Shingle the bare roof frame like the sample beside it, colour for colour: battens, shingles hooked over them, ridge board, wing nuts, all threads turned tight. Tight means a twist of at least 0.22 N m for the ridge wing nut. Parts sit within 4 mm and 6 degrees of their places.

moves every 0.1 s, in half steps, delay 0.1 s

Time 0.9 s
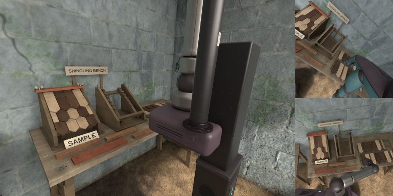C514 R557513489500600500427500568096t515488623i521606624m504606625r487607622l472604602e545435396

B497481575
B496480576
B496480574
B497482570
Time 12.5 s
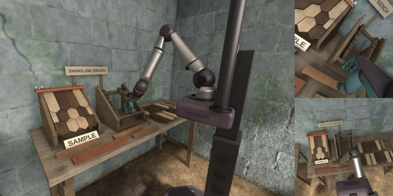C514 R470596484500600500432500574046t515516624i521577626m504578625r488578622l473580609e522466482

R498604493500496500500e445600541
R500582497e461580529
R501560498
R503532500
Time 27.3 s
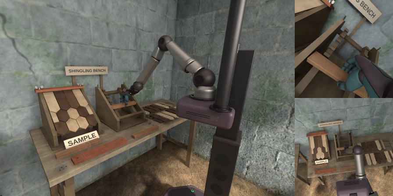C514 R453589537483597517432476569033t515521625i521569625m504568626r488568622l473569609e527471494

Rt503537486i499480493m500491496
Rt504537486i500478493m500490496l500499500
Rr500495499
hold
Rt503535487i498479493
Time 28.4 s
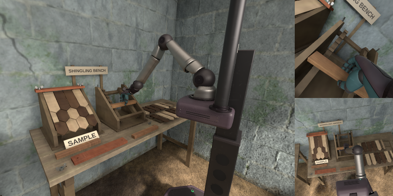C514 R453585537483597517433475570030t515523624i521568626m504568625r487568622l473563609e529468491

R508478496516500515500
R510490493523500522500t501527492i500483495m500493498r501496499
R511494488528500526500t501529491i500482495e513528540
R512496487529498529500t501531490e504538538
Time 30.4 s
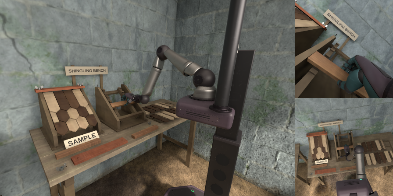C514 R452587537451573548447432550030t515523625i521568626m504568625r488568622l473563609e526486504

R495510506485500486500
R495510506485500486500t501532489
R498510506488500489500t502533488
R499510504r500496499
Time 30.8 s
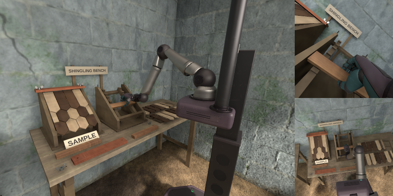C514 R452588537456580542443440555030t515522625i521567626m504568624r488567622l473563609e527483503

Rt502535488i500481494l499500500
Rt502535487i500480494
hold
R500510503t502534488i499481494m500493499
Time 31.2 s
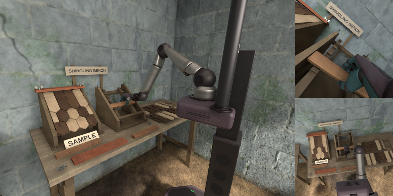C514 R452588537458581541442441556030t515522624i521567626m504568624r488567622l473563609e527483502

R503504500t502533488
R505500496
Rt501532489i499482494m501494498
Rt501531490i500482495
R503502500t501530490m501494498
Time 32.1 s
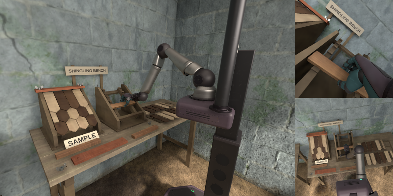C514 R452589537458582540441442557030t515523624i521568626m505568625r488568622l472563609e527483503

R500500500t501526492i499484495
Rt501527491
Rt501527492
Rt501529491i499483495m500494498
Rt501524493i500486496m500495498r500497499
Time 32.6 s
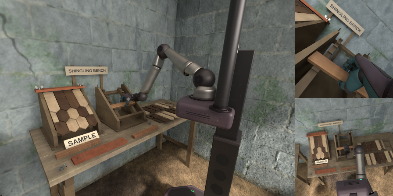C514 R451590538458582540441442557031t515522624i520568626m504568626r488568622l472563609e527483503

R502500501t500508498i500495499m500498499r500499500
Rt500499500i500501500m500501500r500501500l500501500
Rt500497500i500503500m500503500r500503500l500504500
Rt500495500i500505500m500505500r500505500l500506500
Rt500494500i500510499m500508500r500508500l499515500
Rt500496500i500507499m500506500l500512500
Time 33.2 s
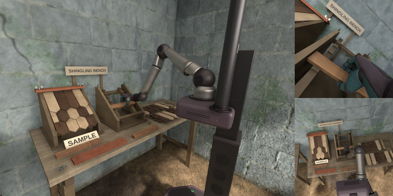C514 R451590538458582540441442557039t515518624i521572626m504572625r488572622l472568609e527483503

Rt500499500i500503500m500503500
Rt500501500i500499500
Rt500502500
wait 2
R508488493t500499500i500501500m500501500r500501500l500501500
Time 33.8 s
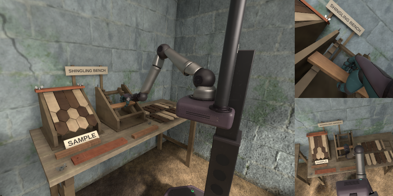C514 R451590538458582540441442557044t515517624i521576625m504577626r488577622l472578609e527483503

R514476488
R521462478l500501500
R529458471
R544468458497500498500e522458487
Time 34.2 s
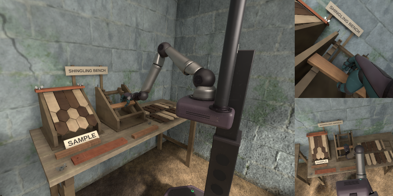C514 R453586536458582540441442557046t515516624i521577625m504578626r487578622l472579609e528480502

R557486443495500494500e521464488
R570506430487500488500
R575522423483502482500
R577534423478502479500
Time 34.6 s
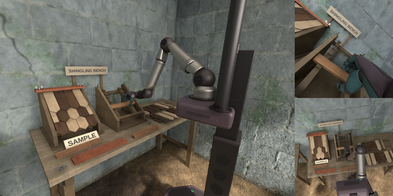C514 R462583527461584537439446559046t515516624i521577625m504578626r487578622l472579609e532473499

R577542420476502475500
R576546422475502474500
R575550423475500474500
R573554425476500475500
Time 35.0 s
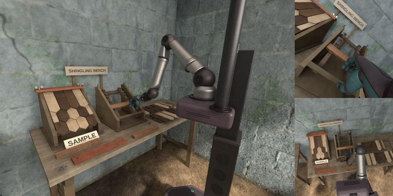C514 R476591512474593525434464566046t515516624i521577625m504578626r487578622l472579609e533469496

R572558427476502475500e491514506
R571564428476502475500e484524511
R569568431475502476500
R561570438480502480500
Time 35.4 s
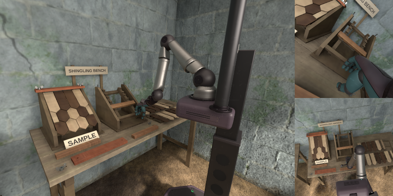C514 R491603496491599509430488571046t515516624i521577625m504578626r487578622l472579609e530472497

R552568447486500485500
R536558465493500492500
R523542480
R512524491498500499500
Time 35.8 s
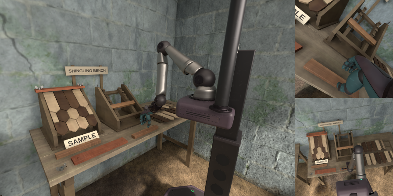C514 R500614488499600501430499571046t515516624i521577625m504578626r487578622l472579609e526480500

hold
hold
R500498500
hold
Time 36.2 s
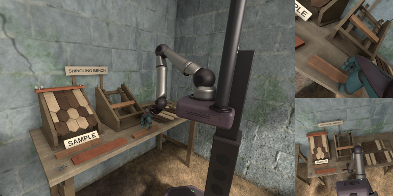C514 R501617487500600500430500571046t515516624i521577625m504578626r487578622l472579609e524484501

hold
R503504500
R503512500
R503522500
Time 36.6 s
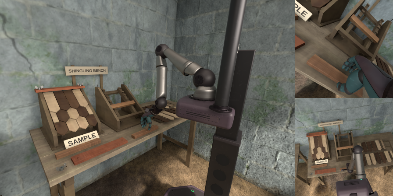C514 R501617487500600500430500571046t515516624i521577625m504578626r487578622l472579609e524484501

R501528498
R501526498
R500520500t500506500i500494500m500494500r500493500l500495500
R502512501t500512500i500488500m500488500r500487500l500489500
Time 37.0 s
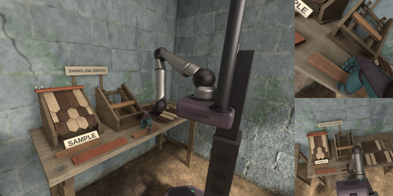C514 R501622487500600500430500571045t515517624i521576625m504577626r488577622l472579609e522490502

R503506500t500512500i500488500m500488500l500489500
R503502500t501505499i500498499m500498499r500495499l500494500
Rt502518495i500494498m500499498r500496499
Rt503531490i500488496m500496497
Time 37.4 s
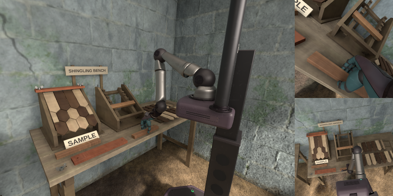C514 R500623487500600500430500571033t515522625i521569625m504570626r487569622l472568609e522491503

Rt504535487i499483495m500492497r501494498
Rt503534487i499481494m500490497l500499500
Rt503534487l500498500
hold
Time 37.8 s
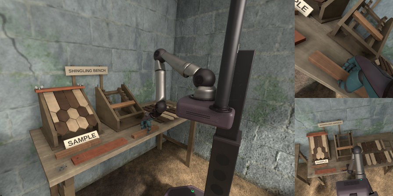C514 R501623487500600500430500571030t515525624i520570625m504570625r488569622l472568609e522491503

hold
hold
R503486500
R500470500
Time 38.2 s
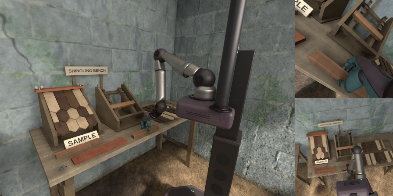C514 R501623487500600500430500571030t516525624i520570625m503570625r488569622l472567609e522490503

R496450505e522446487
R490436513502500501500e532428481
R473424530504500505500e538418473
R457418548508500509500t501534487r500495499e540418470
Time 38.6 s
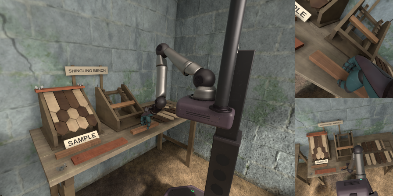C514 R499613489499600501430499571030t516525624i520570625m503569625r488569622l472567609e527479499

R442416561515500516500
R436420569520500520500
R432424571523498522500
R431426573525498524500
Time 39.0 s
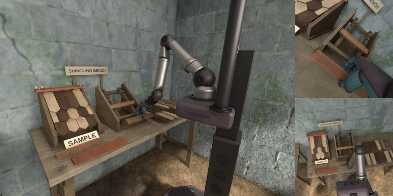C514 R488600499490599510431486571030t516525624i520570625m503570625r487569622l472567609e532470496

R429430575525498526500
R428434576525498526500t500534487
R427436578525498526500e507504508
R427438578525500526500e503510512
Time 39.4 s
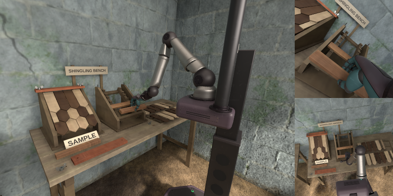C514 R474588514475594525433465566030t515525624i520570625m503570625r487569622l472567609e534466494

R427440578525500526500
R426444579525500526500
R425448581525498524500
R423454583523498522500
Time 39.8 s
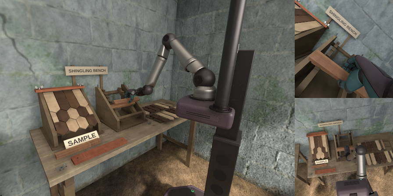C514 R458576531459582540441443557030t515525624i520570625m503570625r487569622l472567609e534469497

R425460581518498519500
R431472576514500515500
R447488558508500509500
R464500538t499533487m501491497r501494498
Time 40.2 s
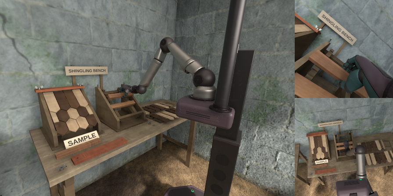C514 R445570545452574547447433551030t515525624i520570625m503570625r487569622l472567609e530475500

R484504518
hold
hold
hold
hold
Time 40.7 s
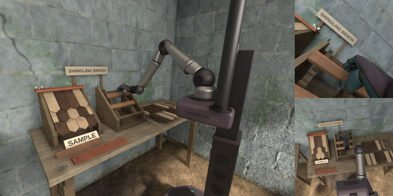C514 R443571547451573548447432551030t514525624i520570625m504570625r487569622l472567609e529477500

hold
R497508500
R493518502502502501500
R491524506e489530512
R490524507
R495518506
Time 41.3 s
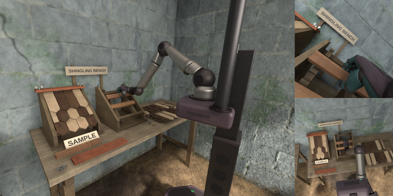C514 R441574548452573548448432551030t514525624i520569625m504570625r487569622l472567609e528481502

R499510502498500499500
R499506502494500495500
R496504505488500489500
R495504506484500485500
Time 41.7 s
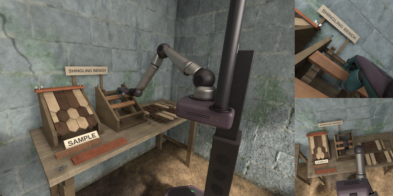C514 R440577549452574548447433552030t514525624i520570625m504570625r487569622l472567609e527482502

R495504506485500486500
R498502503490500490500
hold
hold
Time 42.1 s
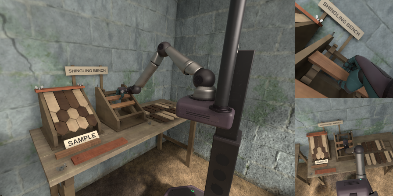C514 R439578550459581541442442557030t514525624i520570625m504570625r487570622l472567609e528480501

hold
Rt500526491i500485496m501493498r500496499
Rt500509498i500495499m500498499r500499500
R503500500t500499500i500501500m500501500r500501500l500501500
Rt500497500i500503500m500503500r500503500l500504500
Rt500495500i500505500m500505500r500505500l500506500
Rt500492500i500507500m500507500r500507500l500511500
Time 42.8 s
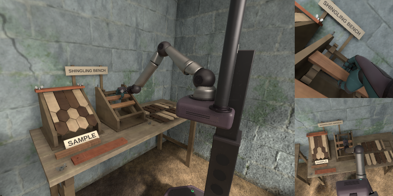C514 R439578550459582540441443557035t514522624i520573625m504573625r487572622l472569609e528480501

Rt501494500m500505500r500504500
Rt501497500i500501500m500501500
Rt501500500
Ri501498500
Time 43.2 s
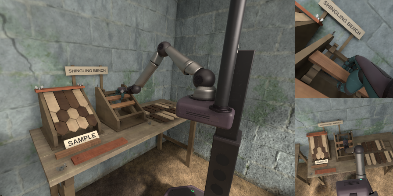C514 R439578550459582540441443557046t515516624i520577625m504577625r487577622l472579609e528480501

Rm500499500
Rt500501500
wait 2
R508486493t500499500i500501500m500501500r500501500l500501500
R514474485
R521458476
R523452462
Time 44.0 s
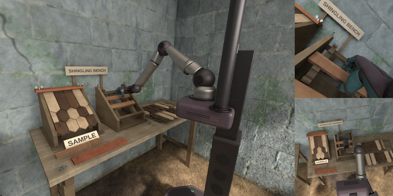C514 R440576549459582541441443557045t515517624i521577625m504577625r487578622l472579609e528478500

R515458436498500499500
R500474410497500498500
R485492389495500494500
R474506378492500491500e465484449
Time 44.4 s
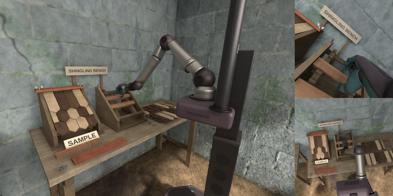C514 R443569539460582540441443558046t515516624i521577625m504577625r487578622l472579609e530469494

R469516375490500487500e461492449
R465524377486500485500
R462530377485500484500
R461532379484500485500
